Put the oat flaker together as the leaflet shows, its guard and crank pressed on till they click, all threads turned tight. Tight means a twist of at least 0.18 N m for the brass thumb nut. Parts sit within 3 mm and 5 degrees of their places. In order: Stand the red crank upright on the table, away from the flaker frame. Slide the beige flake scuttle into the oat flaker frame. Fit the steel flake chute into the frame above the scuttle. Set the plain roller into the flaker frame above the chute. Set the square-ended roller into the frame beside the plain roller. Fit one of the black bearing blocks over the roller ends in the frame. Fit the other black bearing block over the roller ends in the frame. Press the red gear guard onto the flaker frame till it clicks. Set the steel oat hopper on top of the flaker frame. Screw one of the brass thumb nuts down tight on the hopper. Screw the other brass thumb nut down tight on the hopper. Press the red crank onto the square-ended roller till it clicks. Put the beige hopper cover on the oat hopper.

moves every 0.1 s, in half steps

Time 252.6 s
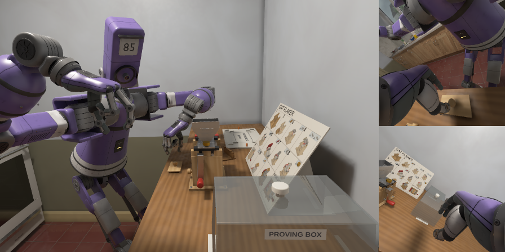C514 R456528376520598496597479484040t515519624i523574625m506574625r490540566e368533391 L478585487500600500590500543023t515480624i515427626m506457574r490460566e522537565

L500504500
L502518499
L503536500502498499500
L504546499
L502550499e501516502
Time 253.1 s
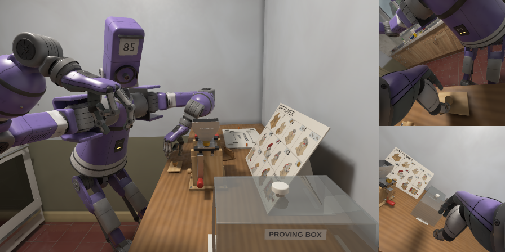C514 R456528376520598496597479484040t515519624i523574625m506574625r490540566e368533391 L479592487500600501590500544023t515480624i515427626m506457574r490460566e522540565

L502540499e500514500
L500530500499500498500e500508500
L500518500
R500500500
hold
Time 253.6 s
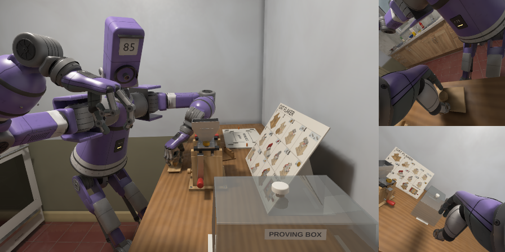C514 R456528376520598496597479484040t515519624i523574625m506574625r490540566e368533391 L479599487501600500590499544023t515480624i515427626m506457574r490460566e522542564

hold
Lt500495500i500507499
hold
Lt500495500i500506500
Lt500496500i500504500
Lt500496500i500504500
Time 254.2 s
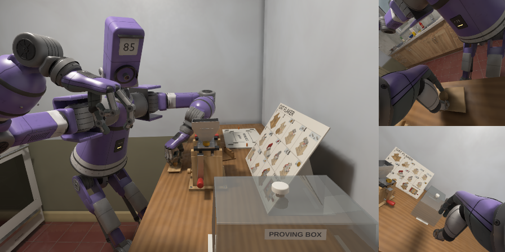C514 R456528376520598496597479484040t515519624i523574625m506574625r490540566e368533391 L479599487501600500590499544013t515473624i515435625m506457574r490460566e522542564

Lt500496500i501505500
Lt500496500i501505500
Lt500496500i500501500
Lt500495498i500505498
Lt501489496i502512496m500500497r500500497
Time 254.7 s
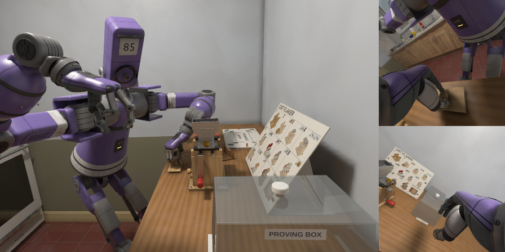C514 R456528376520598496597479484040t515519624i523574625m506574625r490540566e368533391 L479599487501600500590499544008t515470624i515438625m506457574r490460566e522542564

Lt502484495i503517494
Lm500500497r500500497
Lm500500497r500500497
Lm500500497
L500494500m500500497r500499497
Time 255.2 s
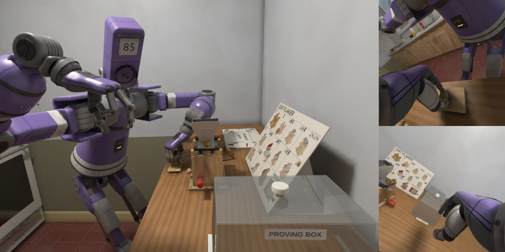C514 R456528376520598496597479484040t515519624i523574625m506574625r490540566e368533391 L479599487501600500590499544007t515469624i516439625m506456569r490460561e522542564

L500484500
L500474500m500500497r500499497
L500466500
L501462502m500500497r500499498
L500462500
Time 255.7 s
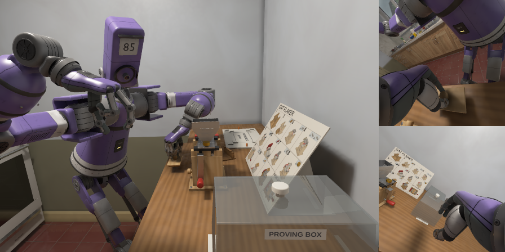C514 R456528376520598496597479484040t515519624i523574625m506574625r490540566e368533391 L479591487501600500590499544007t515469624i516439625m506456565r490458557e522539565

L500474500
Lt502484495m500499498r500499499
hold
L500500500
hold
L503484498500496500500
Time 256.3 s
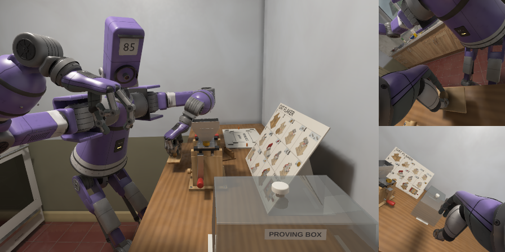C514 R456528376520598496597479484040t515519624i523574625m506574625r490540566e368533391 L479588487501600500590499544008t515469624i516439625m506455562r490457556e522538565

L507458495500490500500
L511430492500484500500e497466510
L515406487500478500500e496454505
L519388485500474500500e492446503
L520382483500470500500e491444501
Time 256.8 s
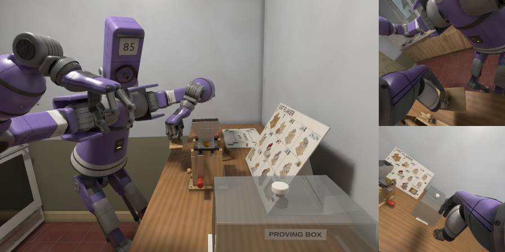C514 R456528376520598496597479484040t515519624i523574625m506574625r490540566e368533391 L482568485501600500582499558008t516469624i516439625m506455562r490457556e521529566

L521380481500466500500e490444500
L521378478500462500500e488440494
L520392473500454500500
L520414466500442497500
L532424463500434497500
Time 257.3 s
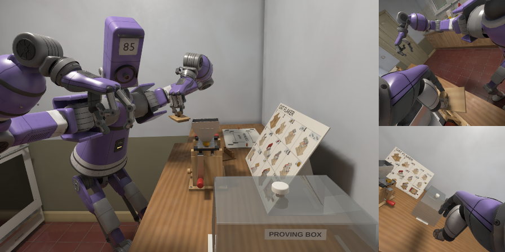C514 R456528376520598496597479484040t515519624i523574625m506574625r490540566e368533391 L488539478501600501552499585008t516469624i516439625m506455562r490457556e518514565

L550416463499432498500e488456479
L565422460499432498500e496470466
L572448450500430497500e503482452
L572482440502430499500e504486446
L568512437502432499500
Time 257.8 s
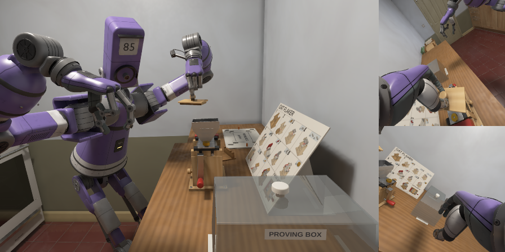C514 R456528376520598496597479484040t515519624i523574625m506574625r490540566e368533391 L504524466501600502492498600008t516469624i516439625m506455562r490457556e517506555

L557530445500440497500
L539542458500454497500
L523548474499468498500
L509548489499486498500
L502536499
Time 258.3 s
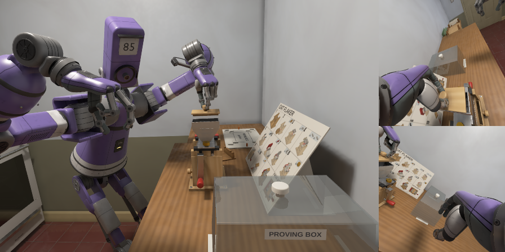C514 R456528376520598496597479484040t515519624i523574625m506574625r490540566e368533391 L513533456500600503456497590008t516469624i516439625m506455562r490457556e517505548

hold
hold
hold
L500502500497500500500
L498502501494502499500
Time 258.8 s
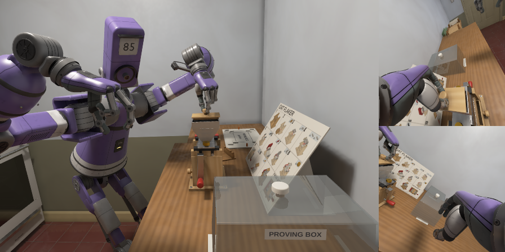C514 R456528376520598496597479484040t515519624i523574625m506574625r490540566e368533391 L513536456501600502456499590008t516469624i516439625m506455562r490457556e518507548

L497502500493502500500
L497502500
L500504500
hold
L502502499
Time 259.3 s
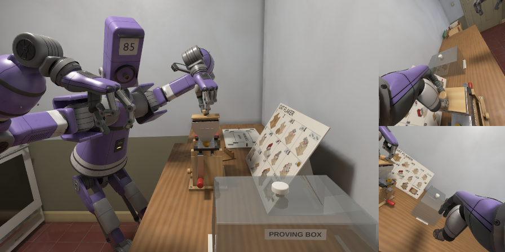C514 R456528376520598496597479484040t515519624i523574625m506574625r490540566e368533391 L513536456501600499457501590008t516469624i516439625m506455562r490457556e518508550

L503502500
hold
L501502502
L498504501
L497504502t503484495
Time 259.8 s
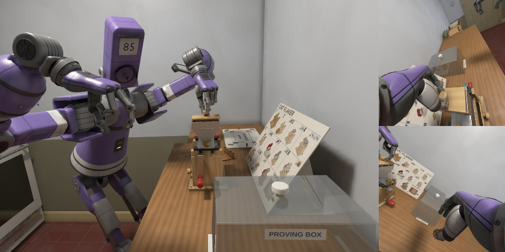C514 R456528376520598496597479484040t515519624i523574625m506574625r490540566e368533391 L513537456501600499457501590008t516469624i516439625m506455562r490457556e519508550

L496502501
L496502498
L498502497
L500502497
L502502496
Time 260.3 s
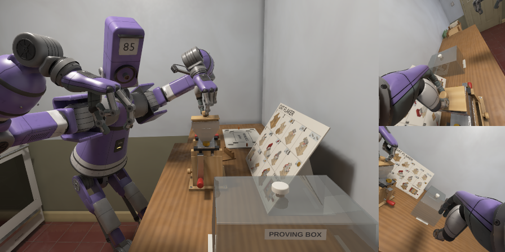C514 R456528376520598496597479484040t515519624i523574625m506574625r490540566e368533391 L512538456501600499457501590008t517469624i516439625m506455562r490457556e519508550

L503502498
L503504500
hold
L500502503
hold
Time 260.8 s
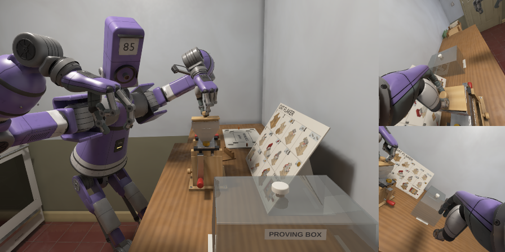C514 R456528376520598496597479484040t515519624i523574625m506574625r490540566e368533391 L513538456501600499457501590008t517469624i516439625m506455562r490457556e519509550

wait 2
L500502500
L500506500
L500508500
L500510500
L500510500
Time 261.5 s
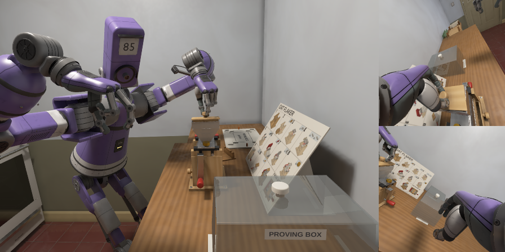C514 R456528376520598496597479484040t515519624i523574625m506574625r490540566e368533391 L513539456501600499457502590008t517470624i516439625m506455562r490457556e519509550

L500500500500500500500
hold
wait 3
L499502498
hold
L500502500501500502500
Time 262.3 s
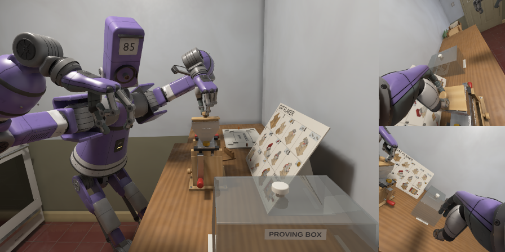C514 R456528376520598496597479484040t515519624i523574625m506574625r490540566e368533391 L513538456501600498457502590008t517470624i516439625m506455562r490457556e519509550

L501502502501500504500t501483495
L503502500499500506500
hold
L503500500
L501500502
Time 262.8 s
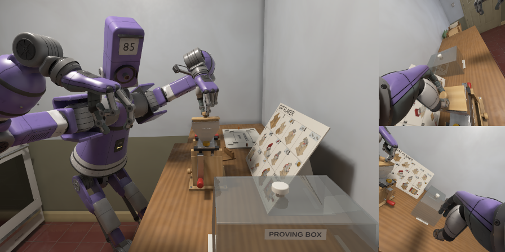C514 R456528376520598496597479484040t515519624i523574625m506574625r490540566e368533391 L513538456498600498457501590008t517470624i516439625m506455562r490457556e519510551

L500502503
L497502502
L497500500
L496500498
L498500497
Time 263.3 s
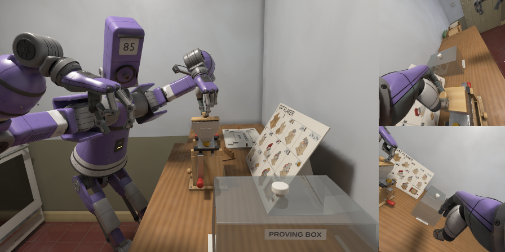C514 R456528376520598496597479484040t515519624i523574625m506574625r490540566e368533391 L512539457498600498457501590008t516470624i516439625m506455562r490457556e519510551

L499500496
L502502496
L503502498
hold
L501502502
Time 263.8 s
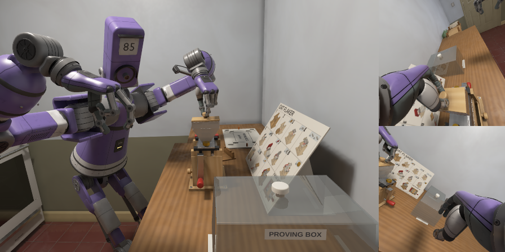C514 R456528376520598496597479484040t515519624i523574625m506574625r490540566e368533391 L513539456498600498457501590008t516470624i516439625m506455562r490457556e519510550

hold
hold
Lt501484495i501514495
Lt501492498i501507498
Lt501500500i501500500
Lt501501500i501499500
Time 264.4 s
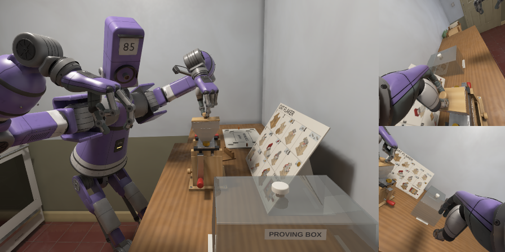C514 R456528376520598496597479484040t515519624i523574625m506574625r490540566e368533391 L513539456498600498457501590009t516470624i516438625m506455562r490457556e519510551

Lt500502500i500499500
Lt500502500i500499500
Lt500503500i500497500
Lt499504500i499495500m500501505r500502504
Li499495500m500502507r500501505
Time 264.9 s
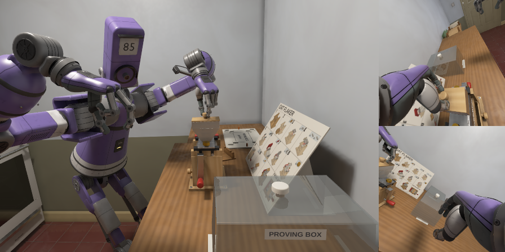C514 R456528376520598496597479484040t515519624i523574625m506574625r490540566e368533391 L513539456498600498457501590016t516475624i516433625m506456565r490458558e519510551

Lm500501509r500501505
Lt500501500i500498500m500500506r500501505
L500492500m500500502r500501505
L500476500m500500502r500501504
L500460500
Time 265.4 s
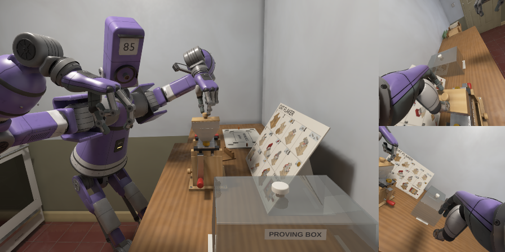C514 R457528376520598496597479484040t515519624i523574625m506574625r490540566e368533391 L513536456498600498457501590018t515476624i516430625m506457573r490460566e519509550

L500448500
L500446500m500499501
L500450500
L500468500
L500484500
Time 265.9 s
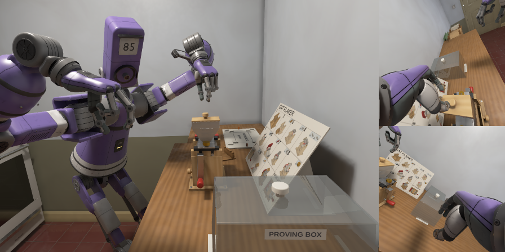C514 R456528376520598496597479484040t515519624i523574625m506574625r490540566e368533391 L513524456498600498457501590018t515476624i516430625m507456574r490460566e517505548

hold
hold
L482492510t500504500i500496500
L461484520t500510500i500491500
L441474531t500515500i500486500e494490509
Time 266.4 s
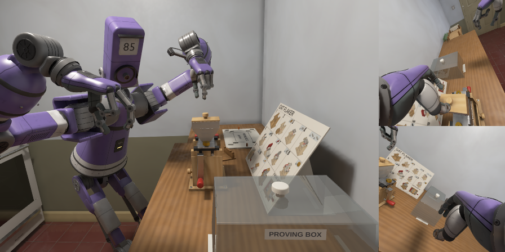C514 R457528376520598496597479484040t515519624i523574625m506574625r490540566e368533391 L507522459498600498457501590028t515483624i516423625m507456574r490460566e516503549

L430470537t500517500i500484500e498496504
L427468539t500513500i500488500e496492501
L429470538
L438472534
L446476528e496490491
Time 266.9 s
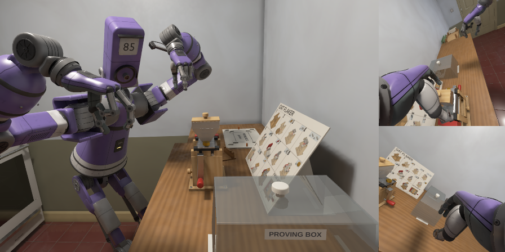C514 R456528376520598496597479484040t515519624i523574625m506574625r490540566e368533391 L489514469499600498457502590051t515499624i516409625m507456574r490460566e514500551

L461482520e500496486
L471488515
L484494509
hold
hold
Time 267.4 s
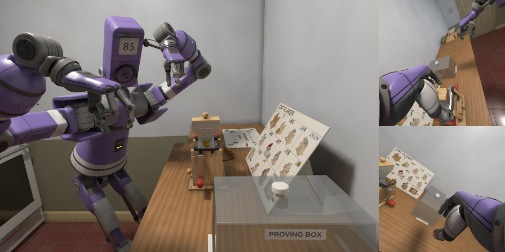C514 R456528376520598496597479484040t515519624i523574625m506574625r490540566e368533391 L484512472498600498457501590051t515499624i516409625m507456574r490460566e514499549

hold
hold
hold
hold
hold
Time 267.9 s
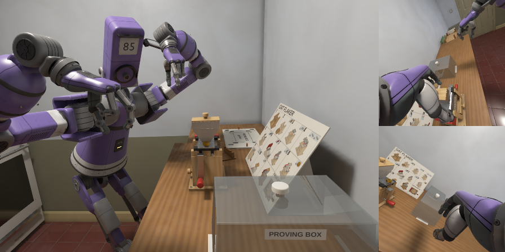C514 R456528376520598496597479484040t515519624i523574625m506574625r490540566e368533391 L484512472498600498457501590051t515499624i516409625m507456574r490460566e514499549

hold
hold
hold
hold
hold
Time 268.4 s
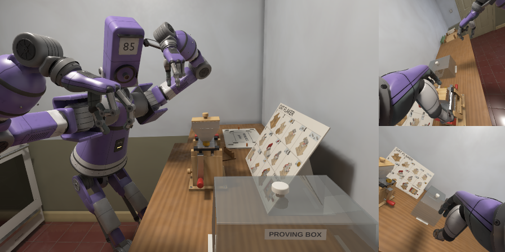C514 R456528376520598496597479484040t515519624i523574625m506574625r490540566e368533391 L484512472498600498457501590051t515499624i516409625m507456574r490460566e514499549

done
